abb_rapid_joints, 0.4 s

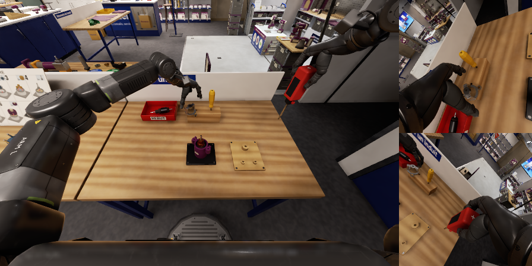R joints 96 65 -65 100 -96 86 -159, 484 -337 348, 0 0 -100, 98 22 0, 36, tips 16 20 124, 24 71 125, 6 71 125, -10 43 56, -22 41 51. L joints 86 23 -82 71 83 -57 3, 605 40 177, 0 -1 -100, -71 70 0, 96, tips 15 12 123, 24 -105 124, 6 -106 125, -10 -40 66, -22 -39 60. Torso joints 367. Base. Head 0 50. Camera 72 -2 574, 64 0 -77, 0 -100 0
T_ROB_R: MoveAbsJ [96.1,65.3,-64.6,99.6,-96.4,85.5,-158.9], vmax, fine, tool0;
T_ROB_R: g_MoveTo 35.9;
T_ROB_R: Set_thumb [15.8,20.3,124.0];
T_ROB_R: Set_index [24.0,71.1,125.3];
T_ROB_R: Set_middle [6.3,71.3,124.9];
T_ROB_R: Set_ring [-10.3,43.0,56.3];
T_ROB_R: Set_little [-21.9,41.4,51.3];
T_ROB_L: MoveAbsJ [86.2,23.4,-82.1,71.0,83.0,-57.5,2.8], vmax, fine, tool0;
T_ROB_L: g_MoveTo 96.0;
T_ROB_L: Set_thumb [14.6,12.0,123.0];
T_ROB_L: Set_index [23.7,-105.5,124.3];
T_ROB_L: Set_middle [6.1,-106.0,125.4];
T_ROB_L: Set_ring [-9.9,-40.3,65.7];
T_ROB_L: Set_little [-21.6,-39.3,59.6];
Set_torso [366.7];
Set_base [0.0,0.0,0.0];
Set_head [0.1,50.0];

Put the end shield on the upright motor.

T_ROB_R: MoveAbsJ [96.4,65.2,-64.5,99.6,-96.3,86.0,-158.8], vmax, fine, tool0;
T_ROB_R: g_MoveTo 20.9;
T_ROB_R: Set_thumb [19.7,55.3,112.0];
T_ROB_R: Set_index [22.3,55.1,121.2];
T_ROB_R: Set_middle [5.9,54.6,118.3];
T_ROB_R: Set_ring [-10.7,42.4,56.1];
T_ROB_R: Set_little [-21.4,41.1,51.6];
T_ROB_L: MoveAbsJ [83.7,18.0,-80.7,56.1,86.3,-55.6,-9.0], vmax, fine, tool0;
T_ROB_L: Set_thumb [14.6,12.2,123.4];
T_ROB_L: Set_index [23.7,-105.8,124.8];
T_ROB_L: Set_middle [6.1,-105.5,125.5];
T_ROB_L: Set_ring [-9.9,-40.3,65.8];
T_ROB_L: Set_little [-21.4,-39.4,59.6];
Set_torso [365.1];
Set_base [0.1,0.0,0.0];
